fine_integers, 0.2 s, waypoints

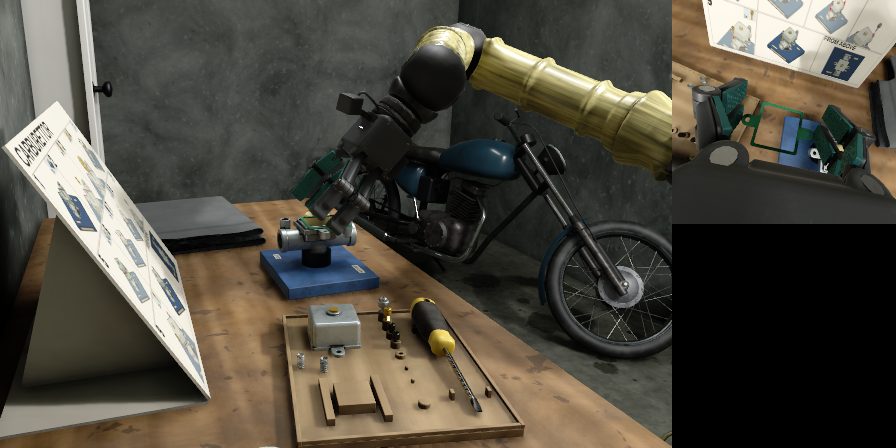R 711 -108 959, 67 16 -72, 22 -97 -1, 94. Camera 746 655 1164, -8 -96 -28, -100 8 1
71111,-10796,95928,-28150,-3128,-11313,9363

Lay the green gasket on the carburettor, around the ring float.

71397,-16292,96593,-28020,-3482,-11256,9231
